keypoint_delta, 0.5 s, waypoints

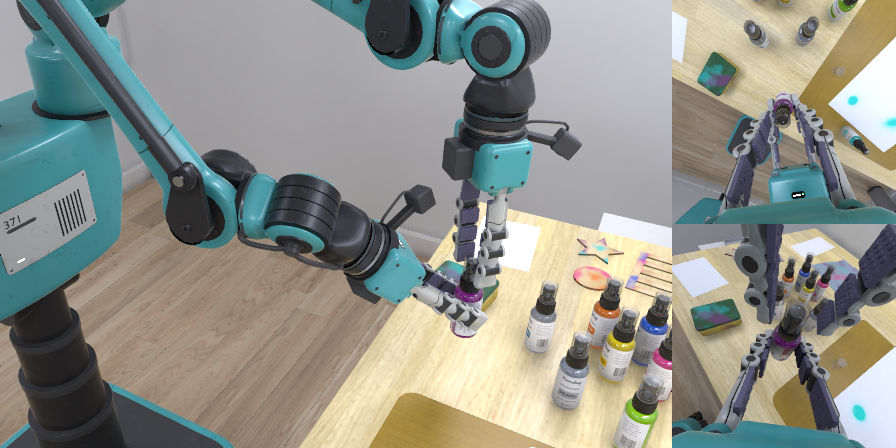R 154 491 589, 74 64 20, 27 0 -96, 32. L 161 421 589, 0 100 0, 26 0 -96, 42. Camera 1478, 0 54 84, 100 0 0

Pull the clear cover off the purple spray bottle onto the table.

R500500500503500490498500509 L500500500489501541512501460
